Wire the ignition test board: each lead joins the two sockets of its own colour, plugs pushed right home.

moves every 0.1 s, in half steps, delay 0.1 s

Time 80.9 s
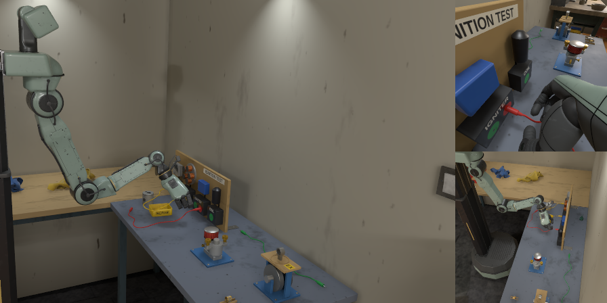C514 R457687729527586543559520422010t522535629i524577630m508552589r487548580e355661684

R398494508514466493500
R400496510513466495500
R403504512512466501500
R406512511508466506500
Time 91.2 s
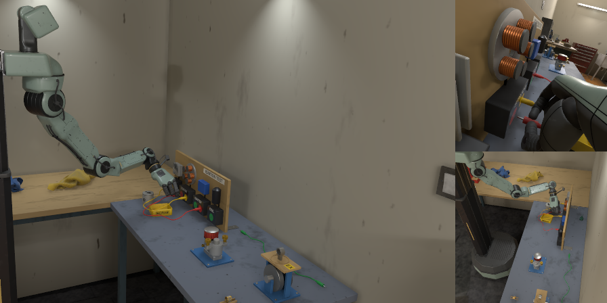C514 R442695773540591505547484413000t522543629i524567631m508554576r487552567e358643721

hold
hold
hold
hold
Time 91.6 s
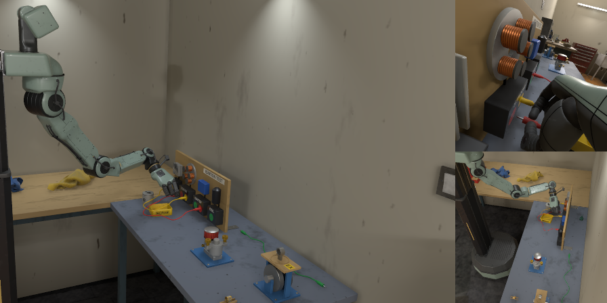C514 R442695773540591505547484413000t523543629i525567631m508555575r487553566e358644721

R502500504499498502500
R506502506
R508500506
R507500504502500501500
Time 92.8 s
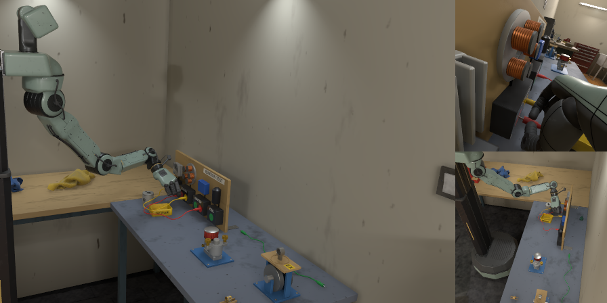C514 R444695775539592505548485413000t522543629i525567631m508554576r487552567e360641723

Rt502510496i502488492
Rt502512495i501486491
Rt502514494i501485490
Rt503516492i503483488
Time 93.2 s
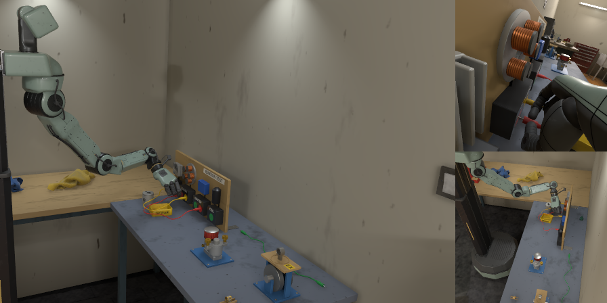C514 R444695775539592505548485413000t522543629i525567631m508554576r487552567e360641723

Rt503512495i503486491
Rt503515492i503482488
Rt503511495i503486491m500501499r500501499
R503498502502498494500
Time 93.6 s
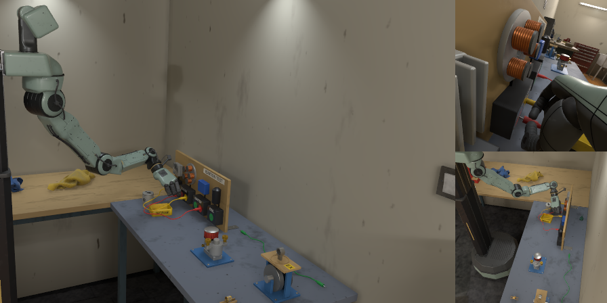C514 R444695775539592505548485413000t522543629i524567631m508554576r487552567e360641723

R507500504504498491500t502514493i503484489
R507500507506498492500t502516492i502482487r500499501
R507500507t503519490i502480486m500499501
R510502507502500497500t505521488i504478484
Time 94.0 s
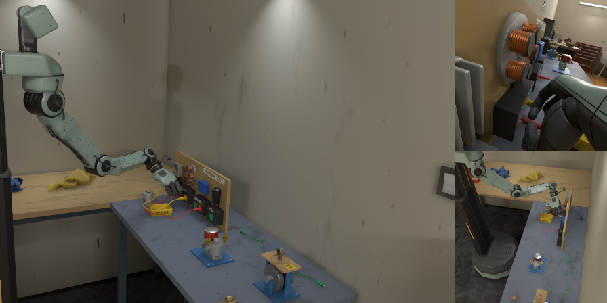C514 R446695776544590508548485414000t521543630i526567631m508555575r487552567e359642722

R512502508t505524485i504477482
R513502509t506524485i505477483
R515502510
R517500511
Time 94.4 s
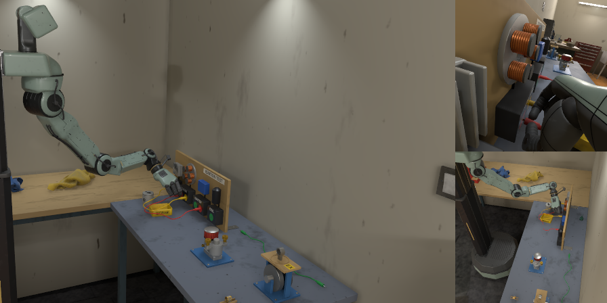C514 R446695776545589508547484413000t520543629i525567631m508554576r487551568e360642723

R520500513t505524484i505477484
R520502513
R515500510
R518500512
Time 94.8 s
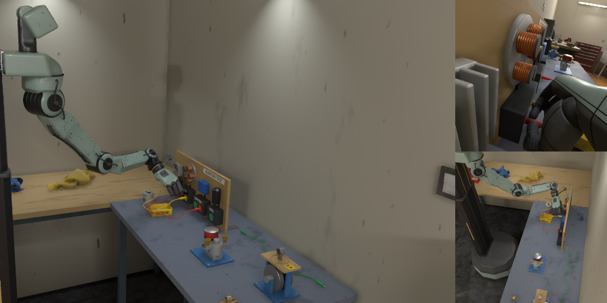C514 R448695777545589508547484413000t520544628i524568632m508554576r487551568e361640724

R522500515
R524500514
R503502502500500500500
Rt507522487
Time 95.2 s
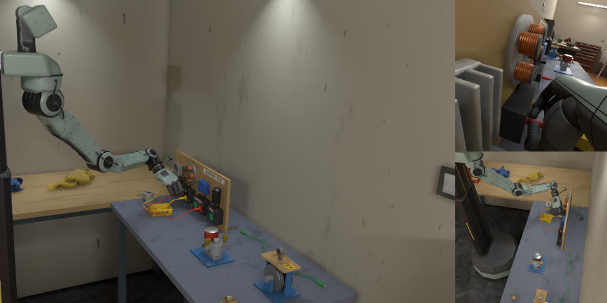C514 R448695777545589508547484413000t518544627i524568632m508554576r487551568e361639725

hold
hold
hold
hold
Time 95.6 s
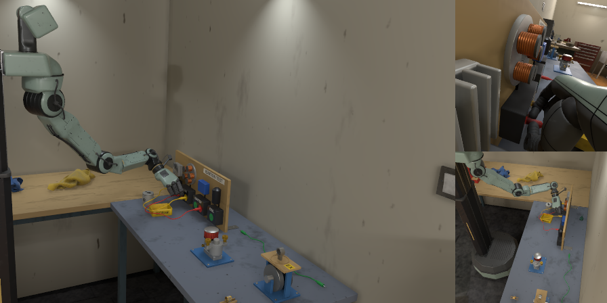C514 R448695777545589508547484413000t519544627i525568632m508554576r487551568e361640724

R503500499500498500500
R498500499
R498500499
R498500499
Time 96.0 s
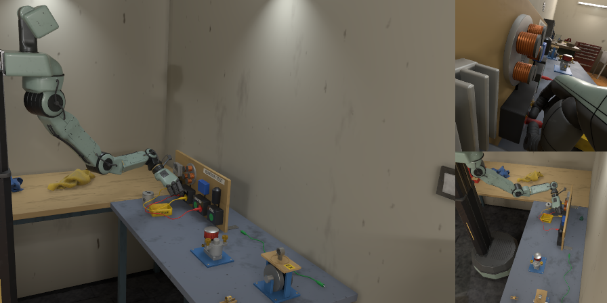C514 R448695777545589508547484413000t519544628i525568632m508554576r487551568e360640724

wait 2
Rt503512494i502487492
Rt499500500i500499500
Rt500499500i500501500
hold
